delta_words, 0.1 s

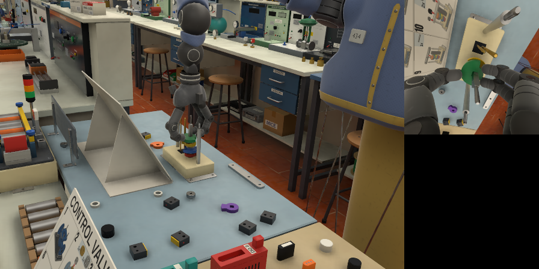R -27 460 1134, 0 100 0, 73 0 69, 36, tips 0 -30 159, 15 28 160, -15 28 160. Base. Camera 567, 1 37 93, 100 -3 0

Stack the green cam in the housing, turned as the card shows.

R right 1 tipaway 0 close 2t500499500i500500500m500500500 B500500500
